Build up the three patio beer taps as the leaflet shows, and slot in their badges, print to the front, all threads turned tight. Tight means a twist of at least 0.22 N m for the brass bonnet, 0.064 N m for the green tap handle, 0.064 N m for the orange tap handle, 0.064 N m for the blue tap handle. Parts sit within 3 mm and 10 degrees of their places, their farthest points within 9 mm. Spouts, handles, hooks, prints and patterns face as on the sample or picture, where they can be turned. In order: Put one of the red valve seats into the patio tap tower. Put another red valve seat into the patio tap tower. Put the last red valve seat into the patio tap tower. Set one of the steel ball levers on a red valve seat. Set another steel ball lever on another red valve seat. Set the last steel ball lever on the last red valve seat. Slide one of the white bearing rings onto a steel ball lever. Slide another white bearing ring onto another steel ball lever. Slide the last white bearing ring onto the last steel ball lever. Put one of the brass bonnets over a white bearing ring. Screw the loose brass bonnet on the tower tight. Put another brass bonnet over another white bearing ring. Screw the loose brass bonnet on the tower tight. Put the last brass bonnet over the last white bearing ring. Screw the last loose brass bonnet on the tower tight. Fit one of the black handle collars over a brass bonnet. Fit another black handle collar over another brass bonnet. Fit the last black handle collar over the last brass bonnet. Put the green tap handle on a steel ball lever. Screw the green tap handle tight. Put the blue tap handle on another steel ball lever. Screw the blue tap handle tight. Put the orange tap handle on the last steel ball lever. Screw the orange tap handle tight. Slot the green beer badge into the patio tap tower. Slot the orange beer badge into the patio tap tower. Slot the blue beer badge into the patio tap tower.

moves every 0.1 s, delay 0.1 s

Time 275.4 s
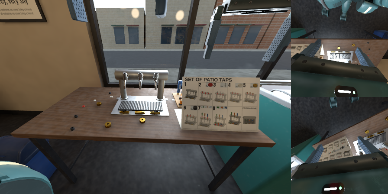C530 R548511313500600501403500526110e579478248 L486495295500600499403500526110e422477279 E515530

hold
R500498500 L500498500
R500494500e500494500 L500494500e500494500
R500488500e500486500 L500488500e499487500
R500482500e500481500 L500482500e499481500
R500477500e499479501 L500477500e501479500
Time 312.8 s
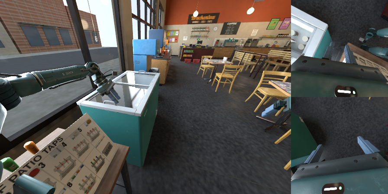C530 R625565319531585543582500442110e630538226 L451584377550587500499500400033e392536309 E515530

L456534508500501500500
L456534505500501500500
L456535503500501501500
L456536501500502503500e499510499
L456537497500502508500
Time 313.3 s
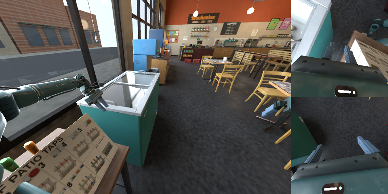C530 R625565319531585543582500442110e630537226 L427602380550587499497500400033e389544307 E515530

L457538494501501512500
L458540490501501514500
L459540485501501515500
L464540480501501516500
L468540475501501516500
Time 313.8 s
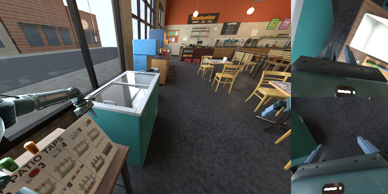C530 R625565319531585543582500442110e630538225 L404624374528596499494500400033e385548303 E515530

L476540468501501516500
L483537465502501515500
L491529467502501512500
L497522471501501508500
L500518483500501504500
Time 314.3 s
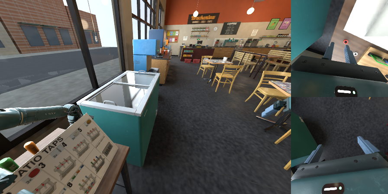C530 R625565319531585543582500442110e630538226 L395643357502600501492501400033e378549294 E515530

L501515494
L501508500
L500503500
hold
hold
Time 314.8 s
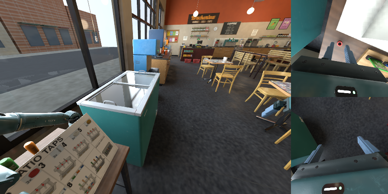C530 R625565319531585543582500442110e630538225 L395648354500600500491500400033e378551295 E515530

hold
L501500500
L501502500
L501507500
L500511499
L500511499
L500509500
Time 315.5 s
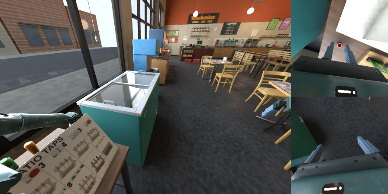C530 R625565319531585543582500442110e630538225 L395651354500600500491500400033e379552296 E515530

L500506500
L500505500
hold
hold
hold
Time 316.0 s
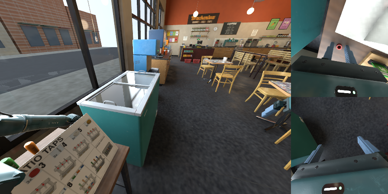C530 R625565319531585543582500442110e630538226 L395653354500600500491500400034e380553297 E515530

L500499500
L501495501
L500495501
hold
hold
L500500500500500500466
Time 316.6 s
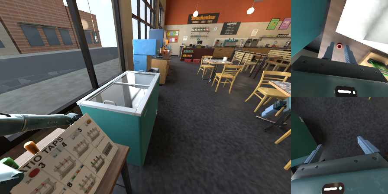C530 R625565319531585543582500442110e630538225 L395652354500600500491500400033e380552296 E515530

hold
hold
hold
hold
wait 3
L500494500
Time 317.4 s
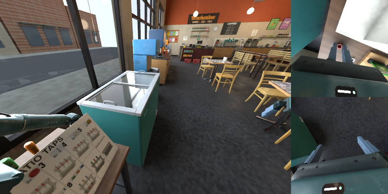C530 R625565319531585543582500442110e630538225 L395652354500600500491500400017e380552296 E515530

L500489502
L500487511
L502487522
L509484532
L517480538
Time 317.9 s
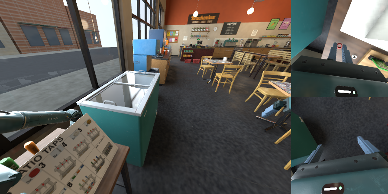C530 R625565319531585543582500442110e630538226 L396646361500600500491500400017e383551300 E515530

L524476539500499501500
L530473535
L535471528
L538471521
L541470513501499499500e515486513
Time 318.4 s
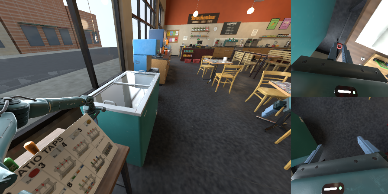C530 R625565319531585543582500442110e630538225 L411632379500600500492500400017e395549312 E515530

L542469505e512483509
L543469497
L543470491
L542470485499500499500
L540471480
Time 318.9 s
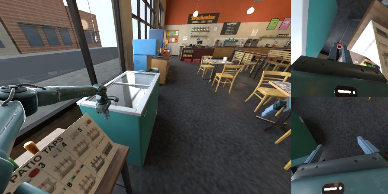C530 R625565319531585543582500442110e630538225 L434615379500600501493501400017e399540315 E515530

L539473477
L539474474
L538475471e504485500
L536476469e505483500
L535476468
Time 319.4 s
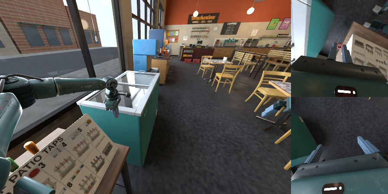C530 R625565319531585543582500442110e630538225 L455601365501600500493500400017e400532315 E515530

L535477467
L534478465500501500500
L534479464
L533479463
L533480463499501500500e517482503
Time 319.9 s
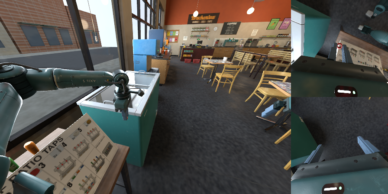C530 R625565319531585543582500442110e630538226 L473589346500600501492501400017e406525316 E515530

L533481463
L533481463
L531483465
L527486470
L520491478
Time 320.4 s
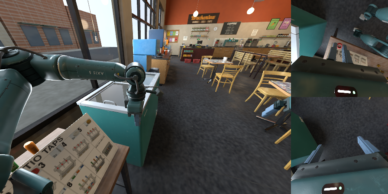C530 R625565319531585543582500442110e630538226 L491578327500600501491501400017e418516318 E515530

L513494487
L506498494
hold
hold
L500500500
B498499506
